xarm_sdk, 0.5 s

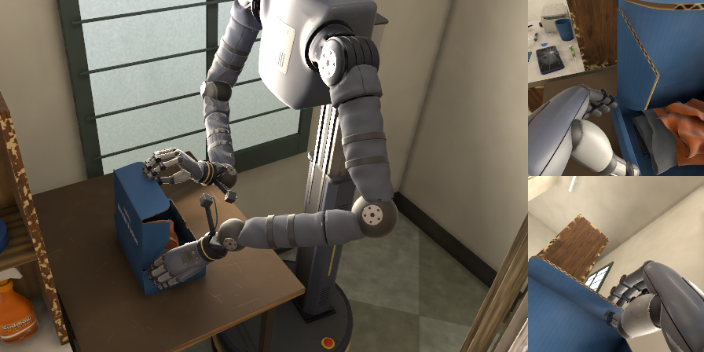R 469 44 252, 99 6 -15, 15 1 99, 7, tips 15 35 124, 22 56 125, 4 57 125, -13 57 122, -27 53 109. L 470 198 95, 4 -56 -83, -99 -12 3, 88, tips 14 4 124, 21 -98 125, 4 -99 125, -12 -98 121, -28 -99 105. Base. Camera 712 1092 1086, -37 -70 -61, -90 42 7
right.set_servo_cartesian([469.4, 44.1, 252.3, 98.4, 0.0, 93.4])
right.set_gripper_position(60)
right.move_thumb(14.7, 34.9, 124.1)
right.move_index(21.7, 56.4, 124.6)
right.move_middle(3.8, 56.8, 125.5)
right.move_ring(-12.7, 56.9, 122.2)
right.move_little(-27.3, 52.9, 108.6)
left.set_servo_cartesian([469.7, 198.2, 95.4, 177.9, -34.1, -82.0])
left.set_gripper_position(776)
left.move_thumb(14.0, 4.4, 124.2)
left.move_index(21.1, -97.9, 125.5)
left.move_middle(3.9, -98.6, 125.4)
left.move_ring(-12.1, -98.4, 121.1)
left.move_little(-27.8, -98.8, 105.3)
base.move(0.0, 0.0, 0.0)

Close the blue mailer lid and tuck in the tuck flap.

right.set_servo_cartesian([477.8, 44.6, 264.6, 119.9, -0.2, 93.3])
right.set_gripper_position(820)
right.move_thumb(14.7, -8.7, 123.4)
right.move_index(21.2, 104.3, 123.7)
right.move_middle(3.8, 101.8, 125.1)
right.move_ring(-12.8, 100.8, 121.8)
right.move_little(-29.7, 100.3, 104.6)
left.set_servo_cartesian([469.3, 196.9, 92.1, 177.5, -34.0, -82.1])
left.set_gripper_position(717)
left.move_thumb(15.2, -1.6, 126.2)
left.move_index(21.2, -94.3, 126.5)
left.move_middle(3.9, -96.6, 125.4)
left.move_ring(-12.1, -98.6, 121.1)
left.move_little(-27.6, -98.8, 106.0)
